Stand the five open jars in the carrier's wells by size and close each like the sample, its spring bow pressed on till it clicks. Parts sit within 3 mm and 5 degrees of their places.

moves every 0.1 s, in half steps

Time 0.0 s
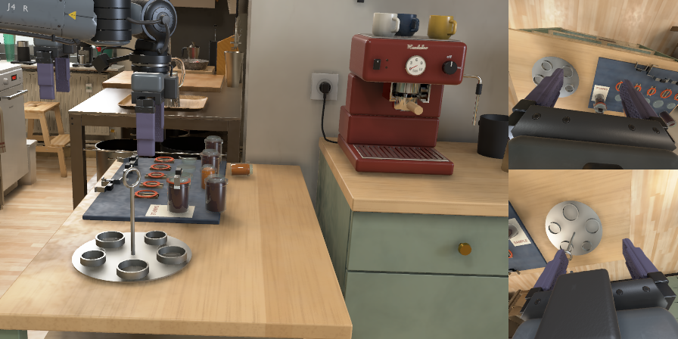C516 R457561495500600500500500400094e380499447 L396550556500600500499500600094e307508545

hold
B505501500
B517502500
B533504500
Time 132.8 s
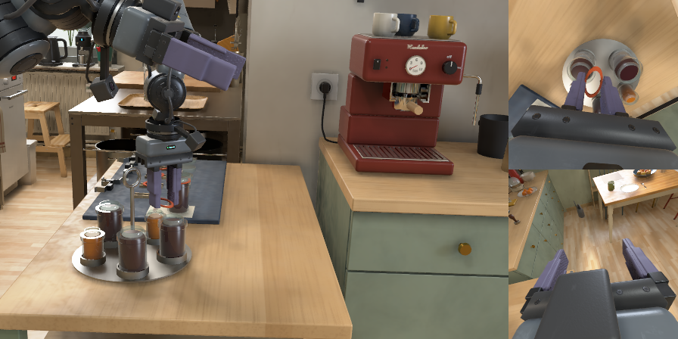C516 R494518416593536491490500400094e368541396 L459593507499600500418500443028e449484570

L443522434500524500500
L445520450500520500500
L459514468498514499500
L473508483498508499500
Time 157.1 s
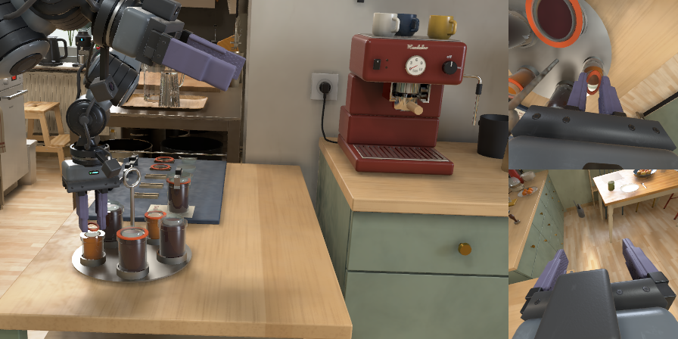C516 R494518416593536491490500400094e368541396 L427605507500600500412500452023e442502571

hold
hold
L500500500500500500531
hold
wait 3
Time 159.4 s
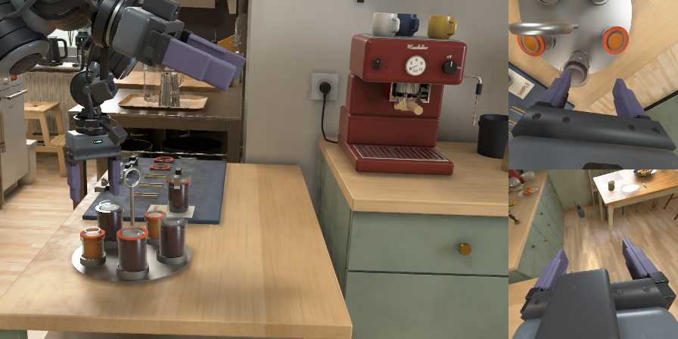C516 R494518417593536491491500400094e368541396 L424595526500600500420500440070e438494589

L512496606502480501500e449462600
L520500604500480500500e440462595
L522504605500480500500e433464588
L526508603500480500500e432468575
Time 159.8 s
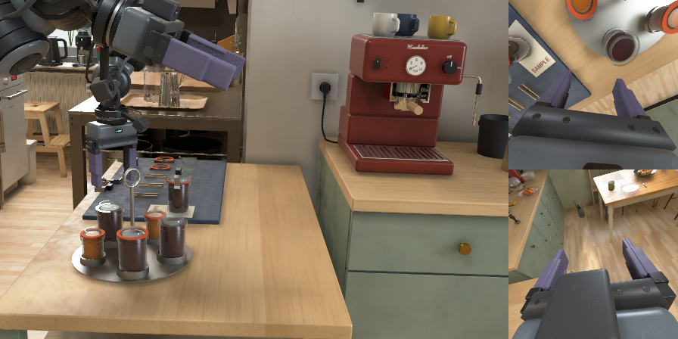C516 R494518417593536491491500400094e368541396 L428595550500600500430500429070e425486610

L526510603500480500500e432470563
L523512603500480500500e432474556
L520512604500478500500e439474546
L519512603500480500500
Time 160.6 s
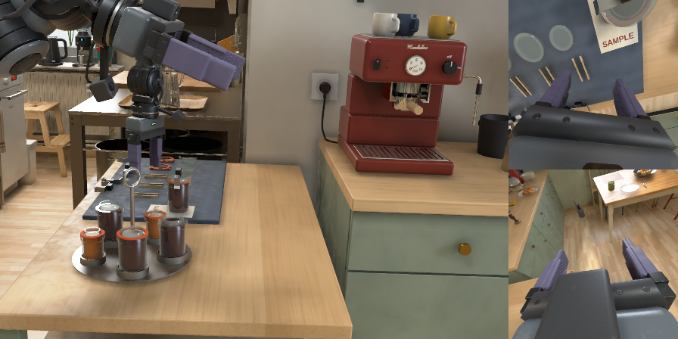C516 R494518416593536491491500400094e368541396 L437600596499600500456500410070e400477629

L508512605501480498500
L505512606500478500500
L505512606500478500500
L503512605500480500500
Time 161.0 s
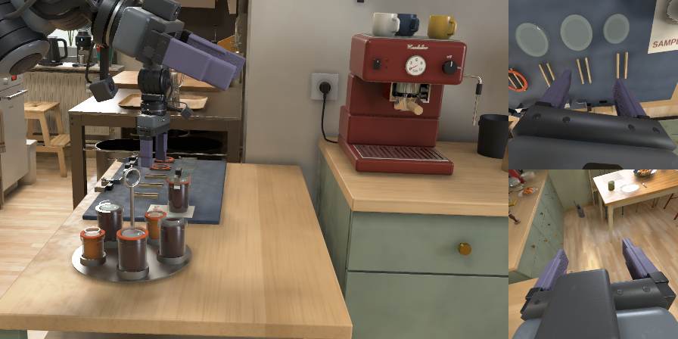C516 R494518416593536491491500400094e368541396 L439603620499600500471499404070e394475631

L498514606500480500500
L495514607501480498500e503502499
L496512605501480498500
L496512605500480500500
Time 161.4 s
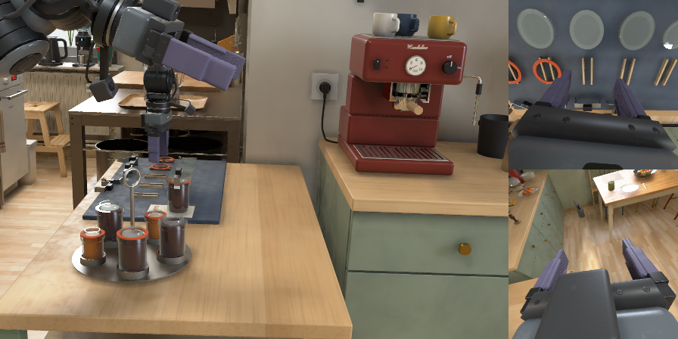C516 R494518416593536491490500400094e367541396 L438606643500600499486499401070e394476631

L492516604502480501500
L492520593503482499500
L491522576501486498500
L493522551500490500500
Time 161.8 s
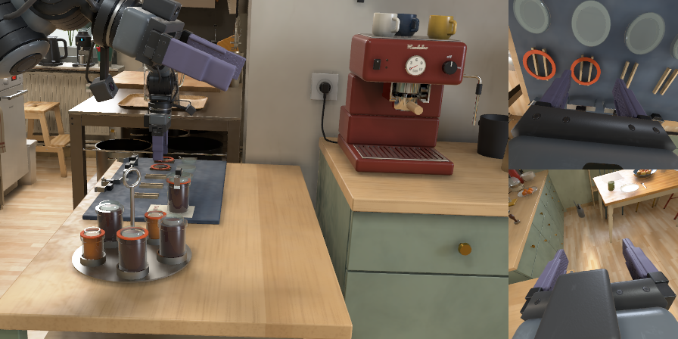C516 R494518416593536491490500400094e367541396 L436611662500600499498499400070e398483628

L497520527
L501512510
hold
hold
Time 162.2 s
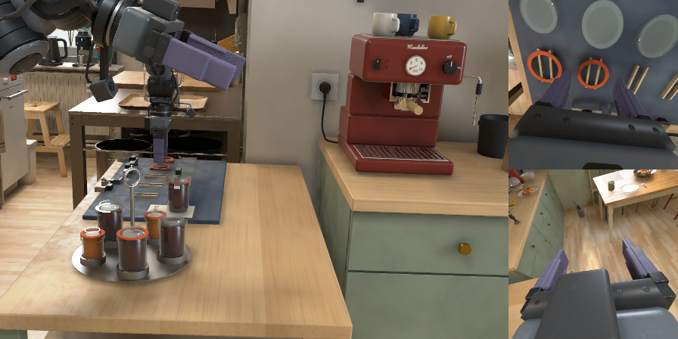C516 R494518416593536491490500400094e368541396 L436613664499600499499499400070e400487626

L500500500500498500500
hold
hold
L500506500
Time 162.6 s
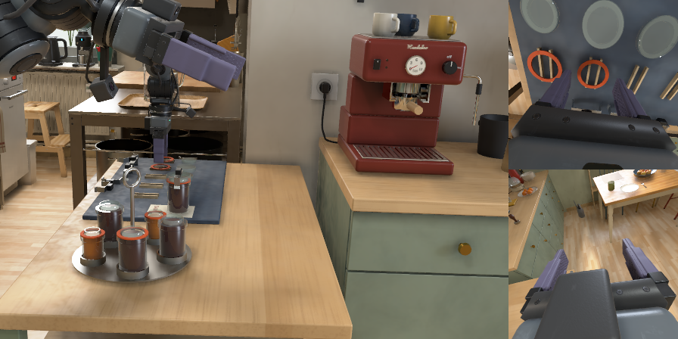C516 R494518416593536491490500400094e367541396 L436613665499600499500499400070e400487626

L500512500
L500522500
L500530500500498500500
L501528498
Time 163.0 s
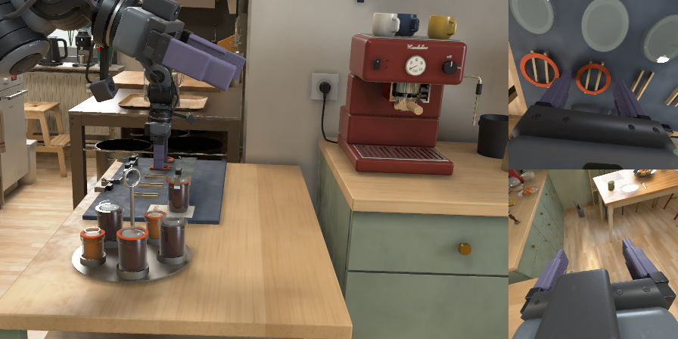C516 R494518416593536491490500400094e367541396 L436617665499600499501499400070e402492623

L501518498
hold
L499502502
L499500502501500498460
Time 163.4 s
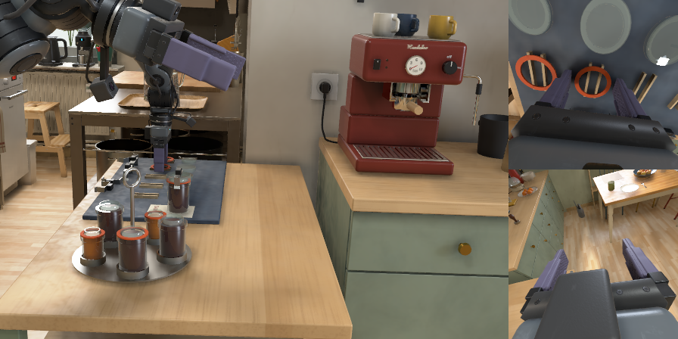C516 R494518416593536491490500400094e368541396 L436620664500600499501499400070e403495621

L500500500500500500460
L500500500500500500460
hold
L497500501500500500464
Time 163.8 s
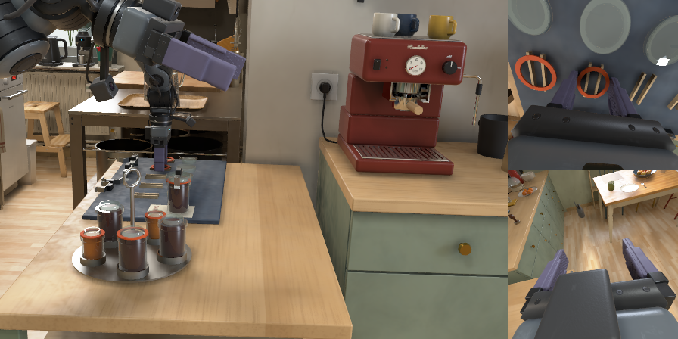C516 R494518416593536491490500400094e367541396 L436620664500600500501500400044e403495621

hold
L500500500
hold
hold
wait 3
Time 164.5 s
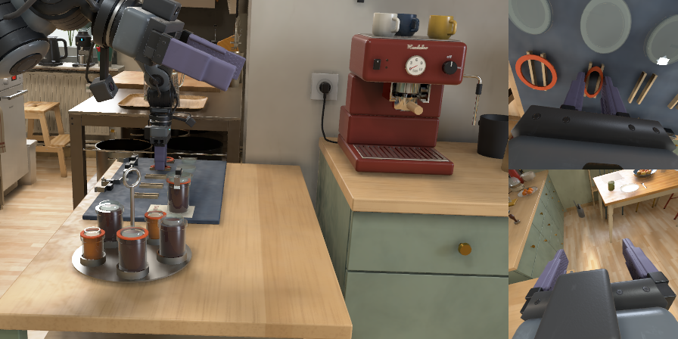C516 R494518416593536491490500400094e367541396 L436620664500600499501499400029e403494622

L500488500500500500497
L501472496
L503448485500496500500
L505432467500492500500
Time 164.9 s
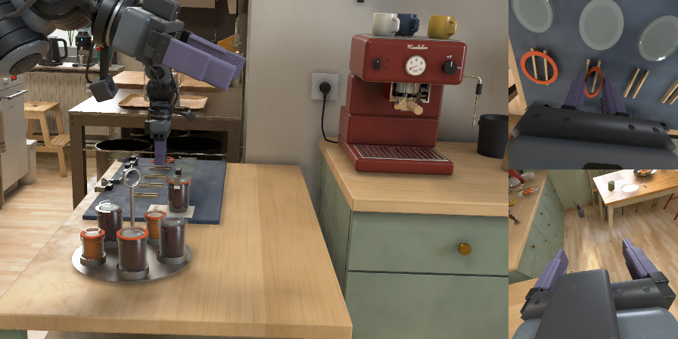C516 R494518416593536491490500400094e367541396 L436615663500600500501500400028e400487626

L510432440500490500500
L512442415500486500500
L512454401499484502500
L513462396499482502500
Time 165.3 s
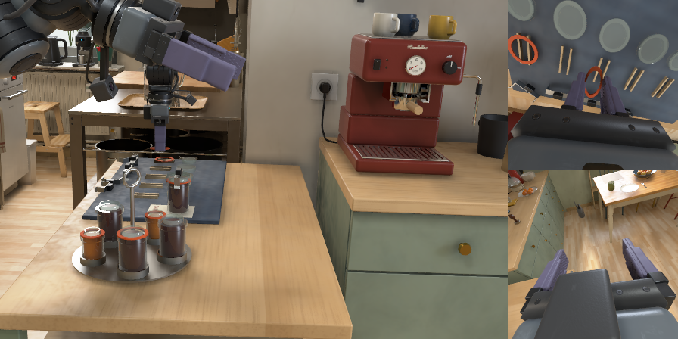C516 R494518416593536491491500400094e367541396 L438600646500600500512500401028e390475632

L511472395499482502500
L508480393500482500500
L506484392500482500500e510492499
L504488391497482501500
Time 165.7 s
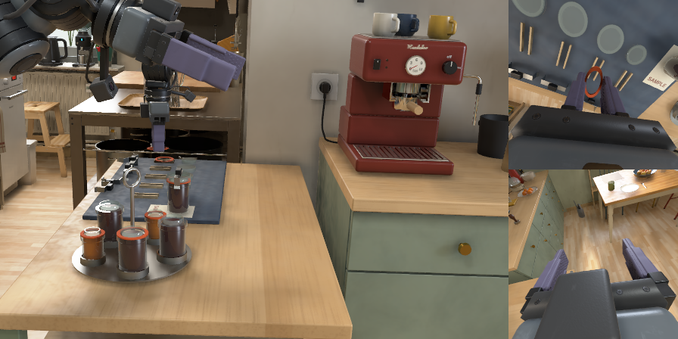C516 R494518416593536491490500400094e368541396 L440595622500600500526501403028e389472633

L504490391497482501500
L497492391500480500500
L496494390500480500500
L496496390500482500500
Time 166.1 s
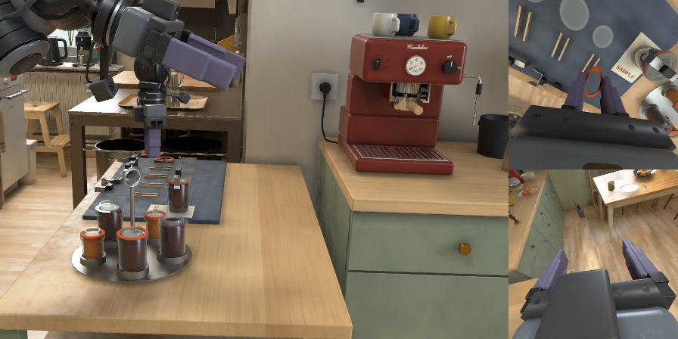C516 R494518416593536491490500400094e368541396 L440593601500600500538500408028e395474631

L493498390500482500500
L491500389499482502500
L488500390499482502500e561524468
L487500391500480500500e565528459
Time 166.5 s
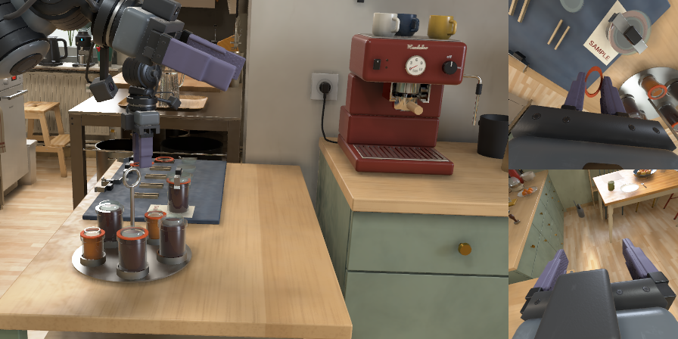C516 R494518416593536491490500400094e368541396 L438593573500600500552500415028e407480625

L484502392500480500500e564534453
L482502393499482502500e563536448
L482502393500482500500e565540437
L478504395500482500500e563540433
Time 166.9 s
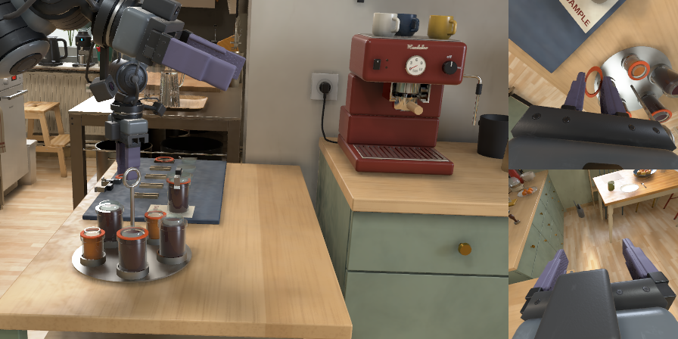C516 R494518416593536491490500400094e368541396 L434593549500600500564500423028e421488613

L477508404500482500500e555540431
L481512419500484500500e543538435
L487516444500490500500e526530453
L492516471e510520473
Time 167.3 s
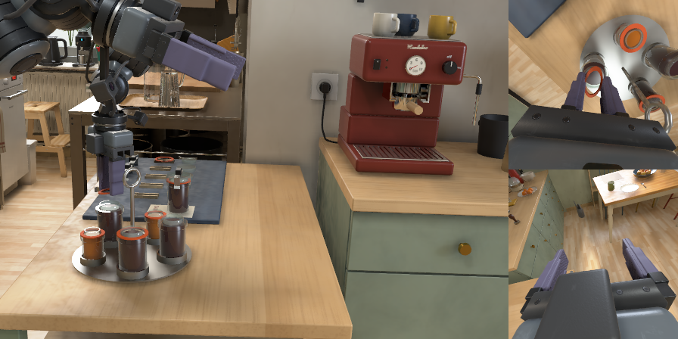C516 R494518416593536491490500400094e368541396 L430596531500600500572500431028e430496599

L497512491500498500500e504508491
hold
hold
hold
hold
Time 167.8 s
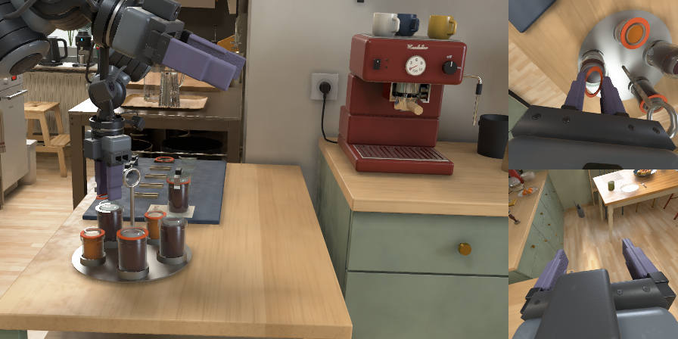C516 R494518416593536491490500400094e368541396 L429597530500600500573500432028e431497598

L499504502
L501508503
L501512503
L502512504
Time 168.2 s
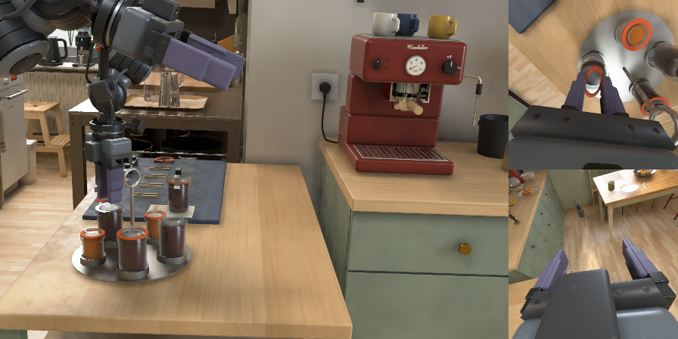C516 R494518416593536491490500400094e368541396 L429599531500600500573500432028e430497598

L501510503
L500506500
hold
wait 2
L499500502500500500538
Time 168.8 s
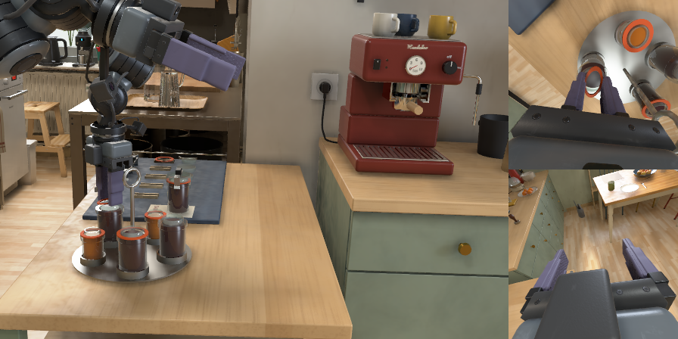C516 R494518416593536491490500400094e368541396 L430600531500600500573500432028e430498598

hold
hold
hold
hold
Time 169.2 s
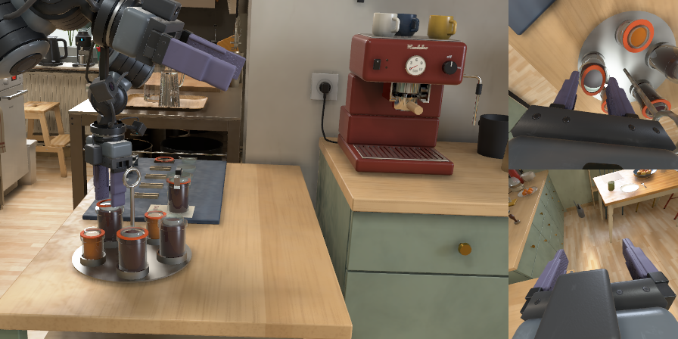C516 R494518416593536491490500400094e368541396 L430600531500600500573500432047e430498598

hold
hold
hold
hold
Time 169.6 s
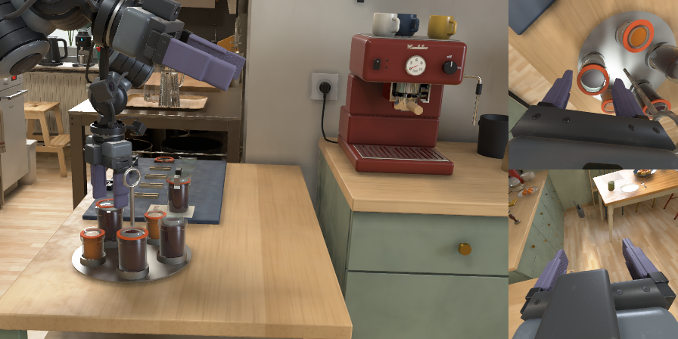C516 R494518416593536491490500400094e368541396 L430600531500600500573500432066e430498598

hold
hold
hold
hold
hold
